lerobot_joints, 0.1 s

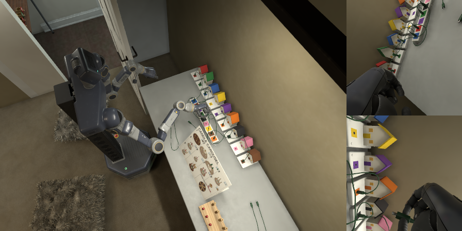R joints 34 50 -70 80 -11 -62 5, 675 -265 221, 40 -71 -58, 90 41 11, 1, tips 18 35 106, 19 56 108, 6 45 62, -10 43 56, -22 42 51. L joints 38 4 -34 127 8 -89 -37, 421 222 191, 17 30 -94, -87 50 0, 11, tips 17 -28 106, 18 -65 108, 6 -43 75, -10 -40 66, -22 -39 60. Torso joints 618. Base. Camera 235 -826 1607, 14 42 -89, 93 -37 -3
{"right_j1.pos": 34.2, "right_j2.pos": 50.2, "right_j3.pos": -70.0, "right_j4.pos": 79.6, "right_j5.pos": -11.5, "right_j6.pos": -62.5, "right_j7.pos": 4.8, "right_grip.pos": 1, "right_thumb_x.pos": 18.4, "right_thumb_y.pos": 34.8, "right_thumb_z.pos": 106.2, "right_index_x.pos": 18.6, "right_index_y.pos": 55.9, "right_index_z.pos": 107.6, "right_middle_x.pos": 6.3, "right_middle_y.pos": 45.1, "right_middle_z.pos": 62.2, "right_ring_x.pos": -10.0, "right_ring_y.pos": 42.8, "right_ring_z.pos": 56.1, "right_little_x.pos": -21.7, "right_little_y.pos": 42.3, "right_little_z.pos": 51.0, "left_j1.pos": 37.9, "left_j2.pos": 4.0, "left_j3.pos": -33.6, "left_j4.pos": 127.0, "left_j5.pos": 8.2, "left_j6.pos": -89.2, "left_j7.pos": -37.4, "left_grip.pos": 11, "left_thumb_x.pos": 17.5, "left_thumb_y.pos": -28.4, "left_thumb_z.pos": 106.4, "left_index_x.pos": 17.7, "left_index_y.pos": -65.3, "left_index_z.pos": 107.9, "left_middle_x.pos": 6.1, "left_middle_y.pos": -43.2, "left_middle_z.pos": 74.5, "left_ring_x.pos": -9.7, "left_ring_y.pos": -40.5, "left_ring_z.pos": 66.2, "left_little_x.pos": -21.7, "left_little_y.pos": -38.9, "left_little_z.pos": 59.7, "t1.pos": 617.5, "forward.pos": 0.0, "left.pos": 0.0, "turn_left.pos": 0.0}

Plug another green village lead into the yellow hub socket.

{"right_j1.pos": 28.9, "right_j2.pos": 49.6, "right_j3.pos": -70.7, "right_j4.pos": 66.7, "right_j5.pos": -17.6, "right_j6.pos": -61.7, "right_j7.pos": 13.0, "right_grip.pos": 0, "right_thumb_x.pos": 19.4, "right_thumb_y.pos": 44.7, "right_thumb_z.pos": 101.2, "right_index_x.pos": 20.7, "right_index_y.pos": 46.5, "right_index_z.pos": 102.0, "right_middle_x.pos": 6.3, "right_middle_y.pos": 45.1, "right_middle_z.pos": 62.6, "right_ring_x.pos": -10.1, "right_ring_y.pos": 42.9, "right_ring_z.pos": 55.9, "right_little_x.pos": -21.8, "right_little_y.pos": 41.6, "right_little_z.pos": 51.7, "left_j1.pos": 37.9, "left_j2.pos": 3.9, "left_j3.pos": -33.6, "left_j4.pos": 127.0, "left_j5.pos": 8.2, "left_j6.pos": -89.1, "left_j7.pos": -37.4, "left_grip.pos": 12, "left_thumb_x.pos": 17.5, "left_thumb_y.pos": -28.0, "left_thumb_z.pos": 106.2, "left_index_x.pos": 17.5, "left_index_y.pos": -65.2, "left_index_z.pos": 108.2, "left_middle_x.pos": 6.1, "left_middle_y.pos": -43.2, "left_middle_z.pos": 74.7, "left_ring_x.pos": -9.8, "left_ring_y.pos": -40.5, "left_ring_z.pos": 65.4, "left_little_x.pos": -21.5, "left_little_y.pos": -38.9, "left_little_z.pos": 59.8, "t1.pos": 618.0, "forward.pos": 0.0, "left.pos": 0.0, "turn_left.pos": 0.0}
